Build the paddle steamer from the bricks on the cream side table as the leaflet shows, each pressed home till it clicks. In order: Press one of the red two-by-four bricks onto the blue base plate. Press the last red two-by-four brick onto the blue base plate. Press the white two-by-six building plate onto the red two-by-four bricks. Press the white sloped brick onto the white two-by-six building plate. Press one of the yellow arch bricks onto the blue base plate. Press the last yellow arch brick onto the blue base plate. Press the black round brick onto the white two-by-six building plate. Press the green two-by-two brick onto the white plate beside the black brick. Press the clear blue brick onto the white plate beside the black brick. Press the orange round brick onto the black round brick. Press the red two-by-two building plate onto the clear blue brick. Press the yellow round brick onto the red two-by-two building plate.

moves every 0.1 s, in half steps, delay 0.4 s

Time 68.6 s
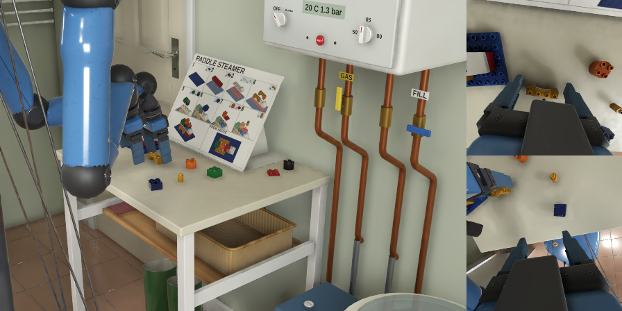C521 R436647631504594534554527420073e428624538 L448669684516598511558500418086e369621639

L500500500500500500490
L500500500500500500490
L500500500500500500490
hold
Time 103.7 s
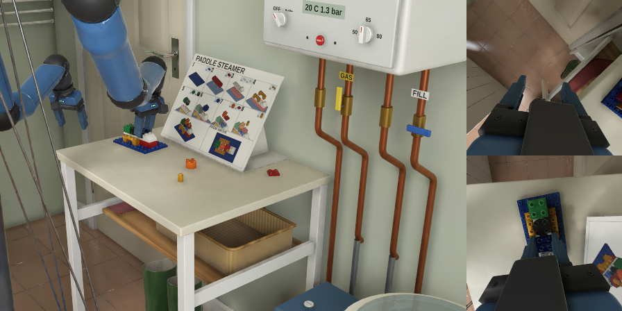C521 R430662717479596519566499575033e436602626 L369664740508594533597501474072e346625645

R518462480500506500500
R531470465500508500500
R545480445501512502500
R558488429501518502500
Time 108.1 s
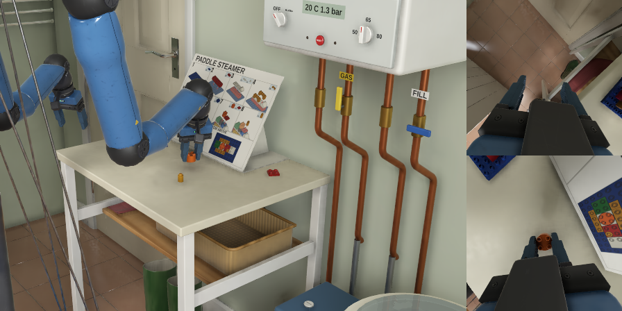C521 R472665672487594532593500537030e442624584 L369664740508594533597501474072e346625645

R424476580500478500500
R424478580500478500500
R422480582501478502500
R422484582503478500500
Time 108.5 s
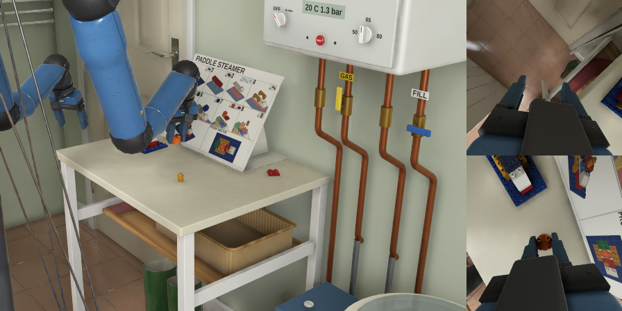C521 R458655687483594529587500550030e442621596 L369664740508594533597501474072e346625645

R425488579503480500500
R434496571501482502500
R446504560501484502500
R463518540503490500500
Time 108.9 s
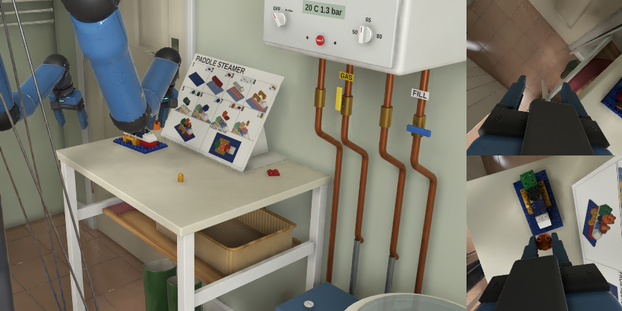C521 R440651706478594525577501564030e440613612 L369664740508594533597501474072e346625645

R481526521503494500500
R494518508
hold
hold
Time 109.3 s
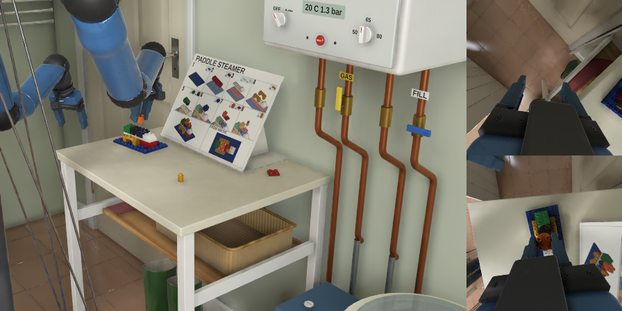C521 R426651720475594523567500574030e436602626 L369664740508594533597501474072e346625645

hold
R502506499
R502510499
R500508497
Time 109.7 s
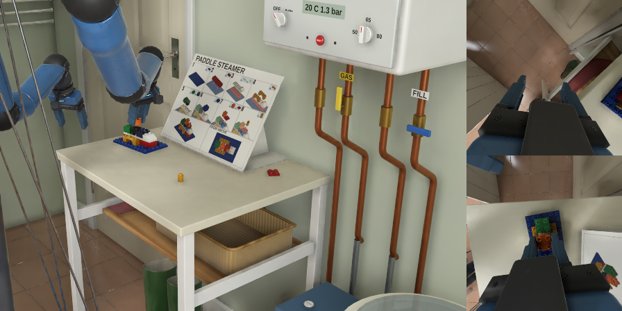C521 R425654722474594523566500575030e435599629 L369664740508594533597501474072e346625645

hold
hold
R500498500
hold
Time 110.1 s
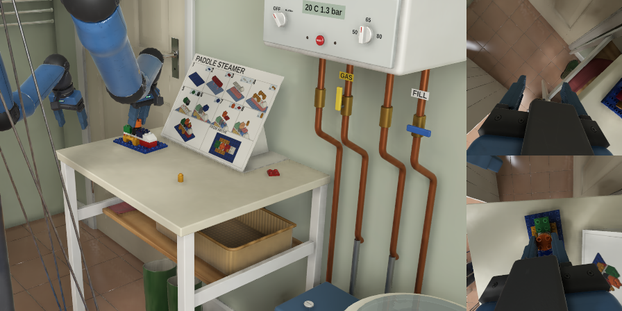C521 R425655722474594523566500575030e435599629 L369664740508594533597501474072e346625645

hold
R500502500
R498504501
R500510500
R500518497
R501524494497500500500
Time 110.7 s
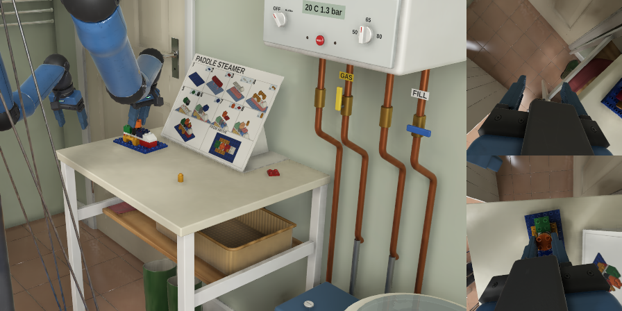C521 R425656722474594523566500575030e435600628 L369664740508594533597501474072e346625645

R499534493
R499532493
hold
hold
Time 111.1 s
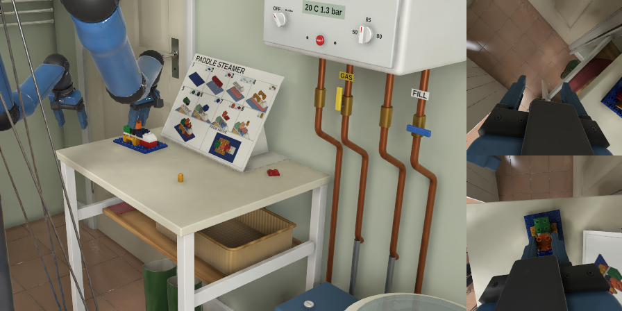C521 R425657722474594524566499575030e435599629 L369664740508594533597501474072e346625645

R501516494
R500504497497500500510
R500500500
R500500500499500498500
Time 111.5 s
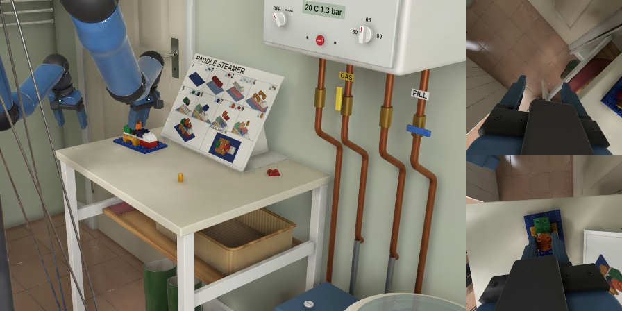C521 R425657722474593524566500575030e435599629 L369664740508594533597501474072e346625645

hold
hold
hold
R502496499
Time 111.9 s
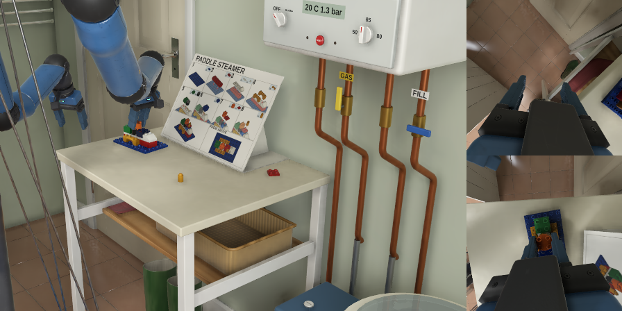C521 R425657722474594523566500575030e435599629 L369664740508594533597501474072e346625645

R505478496500502500500
R511462488499504498513
R530464470500506497500
R550478451500510497500
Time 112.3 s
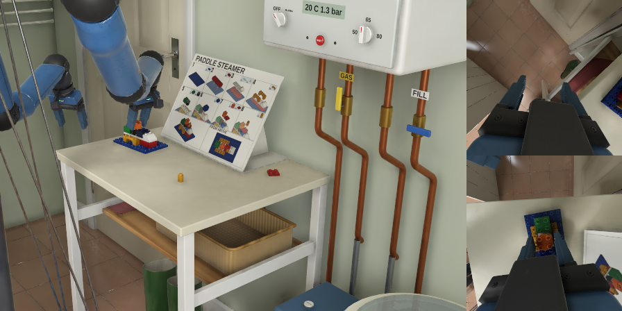C521 R425657722474594523566500575040e435599629 L369664740508594533597501474072e346625645

R569488433500516497500
R583494422499520496500
R591500415497520497500
R593502414497520497500
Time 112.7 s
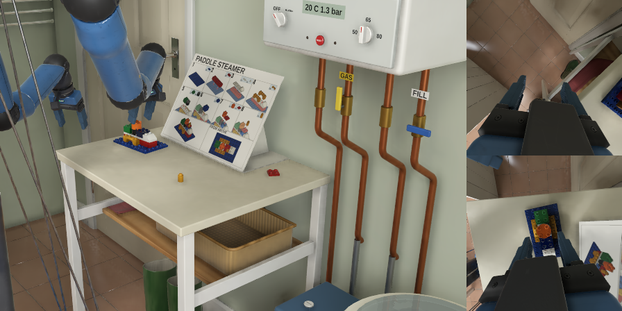C521 R428651719476594523568499573053e436602626 L369664740508594533597501474072e346625645

R593504414499522496500
R593504414499522496500
R594504416499522496500
R595504417499522496500
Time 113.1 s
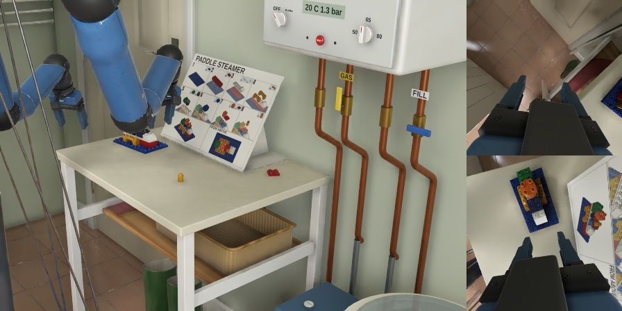C521 R448649700482595527579498562053e440613611 L369664740508594533597501474072e346625645

R596504419499520498500
R599504422499520498500
R603504427496522498500
R607504431494520499500
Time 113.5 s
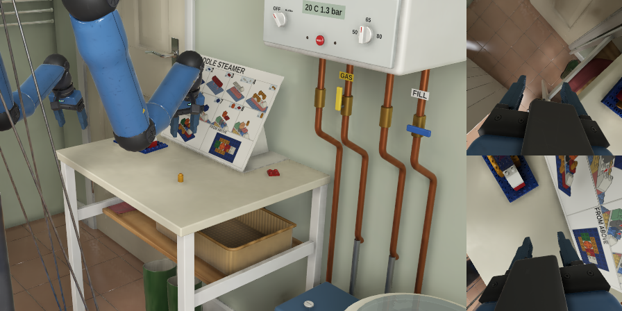C521 R468650682490595529588495547053e444620597 L369664740508594533597501474072e346625645

R609504444494518499500
R612506457494518499500
R611508474493516501500
R608512490491514502500
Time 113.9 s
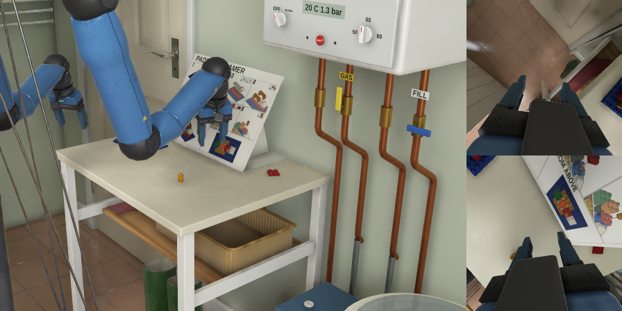C521 R488650667494596529594495535053e448622588 L369664740508594533597501474072e346625645

R601518503491512502500
R588526513491510502500
R562532516493506501500
R537534514494504499500
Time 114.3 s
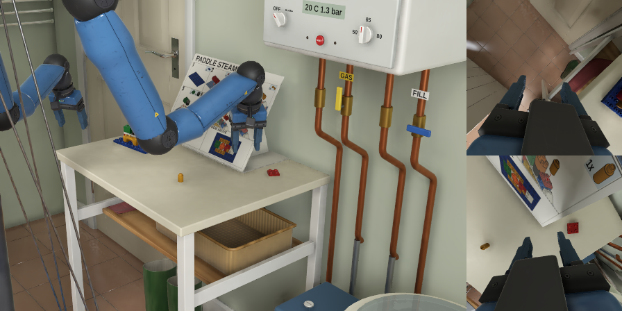C521 R515652657497597525598497521053e458619590 L369664740508594533597501474072e346625645

R515522509
hold
hold
hold
